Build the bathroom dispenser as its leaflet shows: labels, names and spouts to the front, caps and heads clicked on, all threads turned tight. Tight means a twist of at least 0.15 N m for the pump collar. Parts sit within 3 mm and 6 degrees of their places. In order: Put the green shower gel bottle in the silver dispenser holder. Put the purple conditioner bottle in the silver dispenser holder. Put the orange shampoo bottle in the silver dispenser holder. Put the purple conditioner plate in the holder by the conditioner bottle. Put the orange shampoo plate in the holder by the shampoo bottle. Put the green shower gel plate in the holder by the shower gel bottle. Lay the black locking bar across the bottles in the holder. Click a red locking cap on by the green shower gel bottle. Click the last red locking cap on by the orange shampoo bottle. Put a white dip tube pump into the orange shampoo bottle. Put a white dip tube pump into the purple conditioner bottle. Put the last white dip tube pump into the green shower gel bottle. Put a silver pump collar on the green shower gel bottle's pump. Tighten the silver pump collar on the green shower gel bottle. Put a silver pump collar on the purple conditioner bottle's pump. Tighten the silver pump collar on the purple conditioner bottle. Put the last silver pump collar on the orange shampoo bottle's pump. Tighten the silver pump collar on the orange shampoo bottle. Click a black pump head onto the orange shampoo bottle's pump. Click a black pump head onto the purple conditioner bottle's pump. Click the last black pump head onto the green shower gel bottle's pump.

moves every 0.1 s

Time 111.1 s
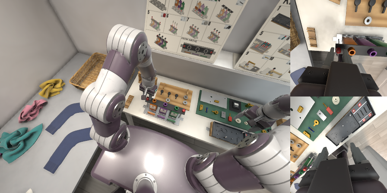C559 R632654301500600501560501420074e594546273 L505666351501600502589500454029e489549320

L510492550509497495500
L511495556510497495500
L513495557511497495500
L512494556512497495500
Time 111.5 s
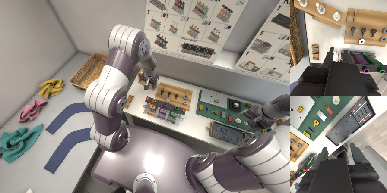C559 R632654301500600501560501420074e594546272 L510664373507599514591499458032e489552325

L512494554512497495500
L510495549511497496500
L507497537508497497500
L505497525506498498500
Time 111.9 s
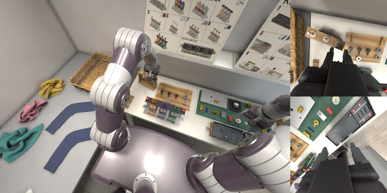C559 R632654301500600501560501420074e594546272 L515662393512595528592500462032e490558332

L502498511
L500499503502500499500
hold
hold
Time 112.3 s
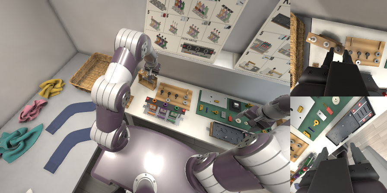C559 R632654301500600501560501420074e594546272 L515662396513594531593500462032e490559333

hold
L499506499
L499514500
L499519500
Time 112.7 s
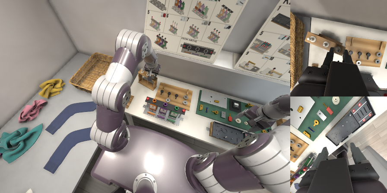C559 R632654301500600501560501420074e594546272 L515665396513594531593500462032e490560334

L499519500
L499516499501500499500
L499511499
L498506499
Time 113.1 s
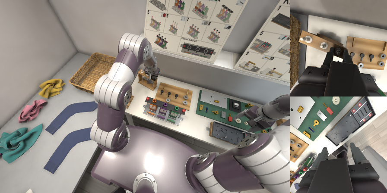C559 R632654301500600501560501420074e594546272 L515672396513594532593500462032e491565336

hold
L499499499
L499499499500500500468
hold
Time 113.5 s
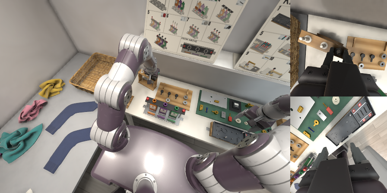C559 R632654301500600501560501420074e594546272 L515672396513594532593500462023e491565337

hold
hold
hold
hold
L500491499
